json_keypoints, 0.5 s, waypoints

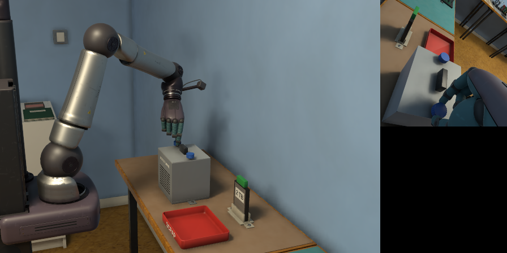R 446 115 1003, 0 1 -100, -28 -96 -1, 10, tips 16 29 124, 15 63 125, 7 44 68, -10 40 60, -21 39 54. Camera -39 -1246 1493, 35 89 -29, 93 -36 1
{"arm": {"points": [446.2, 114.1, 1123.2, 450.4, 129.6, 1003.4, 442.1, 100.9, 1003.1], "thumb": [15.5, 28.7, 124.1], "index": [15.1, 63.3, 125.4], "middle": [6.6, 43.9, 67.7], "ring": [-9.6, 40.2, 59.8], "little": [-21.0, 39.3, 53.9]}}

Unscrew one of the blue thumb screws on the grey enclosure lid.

{"arm": {"points": [445.1, 114.6, 1123.6, 436.9, 120.7, 1003.6, 454.0, 110.2, 1003.6], "thumb": [16.2, 39.6, 121.3], "index": [17.1, 51.3, 121.3], "middle": [6.7, 44.9, 63.5], "ring": [-10.6, 42.1, 55.9], "little": [-21.3, 41.2, 51.3]}}
